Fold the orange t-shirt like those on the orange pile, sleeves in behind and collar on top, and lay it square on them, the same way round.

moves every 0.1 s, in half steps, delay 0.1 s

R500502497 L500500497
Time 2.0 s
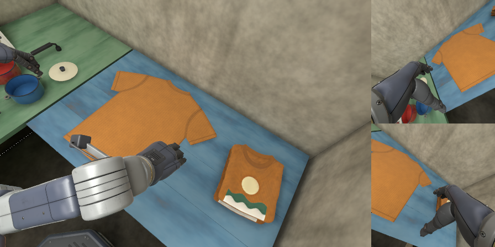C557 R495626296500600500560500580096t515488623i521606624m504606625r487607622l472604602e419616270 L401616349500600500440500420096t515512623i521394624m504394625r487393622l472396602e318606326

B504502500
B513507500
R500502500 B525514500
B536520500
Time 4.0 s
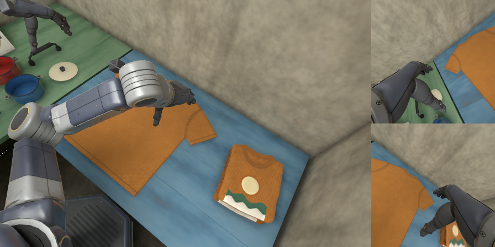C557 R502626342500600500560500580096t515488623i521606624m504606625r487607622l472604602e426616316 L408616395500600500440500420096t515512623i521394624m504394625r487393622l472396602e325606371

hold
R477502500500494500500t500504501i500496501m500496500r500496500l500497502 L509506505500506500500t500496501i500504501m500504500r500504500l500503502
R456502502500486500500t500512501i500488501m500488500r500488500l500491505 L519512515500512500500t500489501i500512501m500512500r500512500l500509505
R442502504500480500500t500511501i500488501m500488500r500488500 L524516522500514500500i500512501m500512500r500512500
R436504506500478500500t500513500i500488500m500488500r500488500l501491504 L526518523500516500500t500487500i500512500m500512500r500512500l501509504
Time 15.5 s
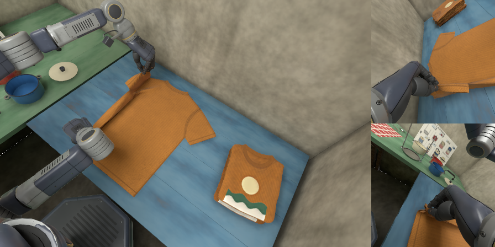C557 R424676339483597517429476566000t514540624i522551626m502549625r487547622l472549609e399652269 L475657411494600502404493526000t514461625i521449626m504449625r488453622l473451609e389618381

hold
L499500498
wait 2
R498502497 L499502498
hold
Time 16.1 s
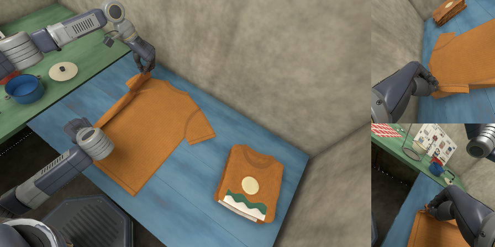C557 R424676339483597516428476566000t514540624i522551626m502549625r487547622l472549609e399652269 L475657411494600502404494526000t514461625i521449626m504449625r488453622l473451609e389618381

hold
L499500498
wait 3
R502502496502500503500 L508500491504504502500
R505502494505500506500 L518502484508508504500
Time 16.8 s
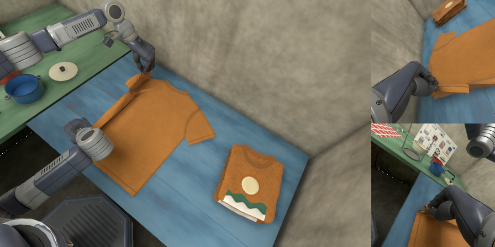C557 R424676339483597517429476566000t514540624i522551626m502549625r487547622l472549609e398652269 L475658411494600502404493526000t514461625i521449626m504449625r488453622l473451609e389618381

R509502493506500508500 L526504478511510507500
R511502491508500507500m503490494 L527506476512510506500
R508504491508498507500 L529508475513510507500e524488492
R508504491507498509500 L529510472515512506500e528488494
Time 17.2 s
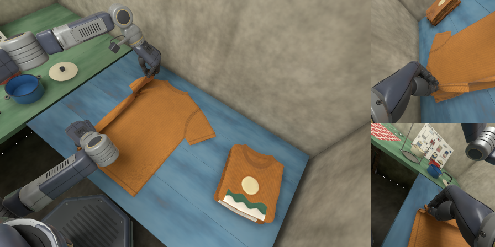C557 R425676338478595522430469564000t514541624i522551626m502549625r487547622l472549609e399652269 L480658407490599510406487532000t514461625i521449626m504449625r488453622l473451609e394617380

R510506490509498511500 L532512470516514508500e531492488
R510506490509498511500 L534516471516514508500e535494486
R510506490510500510500 L534518471516514508500e536492485
R510508490510500510500 L532520473516514508500
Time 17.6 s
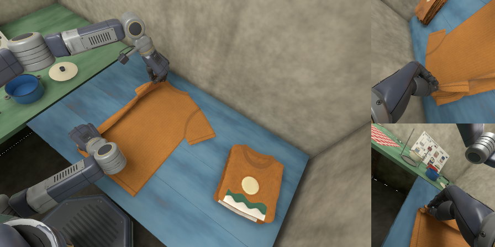C557 R427677336470591527432459561000t514541624i522551626m502549625r487547622l472549609e400653270 L487661402486596523411477540000t514461625i521449626m504449625r488453622l473451609e401615377

R510508490509498511500 L532524473516516508500
R509508493509498511500 L530530474517516509500
R508510491509498511500 L529534475517514509500
R508510491509500511500e504500512 L524536476516514508500
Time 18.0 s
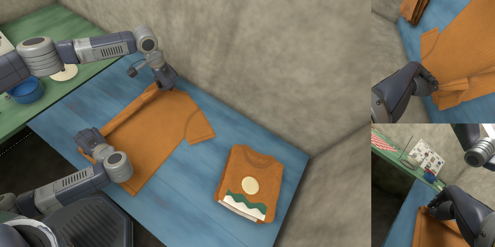C557 R429678335462586533435450557000t514541624i522551626m502549625r487547622l472549609e402654271 L494667397483591537418466546000t514461625i521449626m504449625r488453622l473451609e409614373

R508512491510500510500e504500512 L521536478513514507500
R507512492510498510500 L518536481512514506500
R506512495507498509500 L518534484512514506500
R505510496506500508500 L515532486512512506500
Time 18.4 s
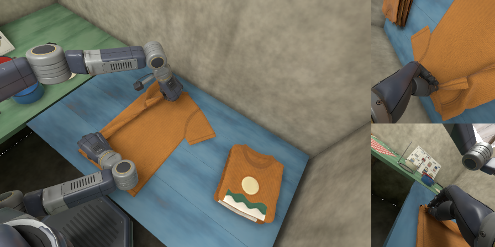C557 R431680334455581539439441553000t514541624i522551626m502549625r487547622l472549609e403654273 L499674393482586548425456550000t514461625i521449626m504449625r488453622l473451609e415616368

R504510495505500506500 L510530487511510504500
R504510495504500505500 L507526489510510503500
R500506497502500503500 L504514495
L500506497
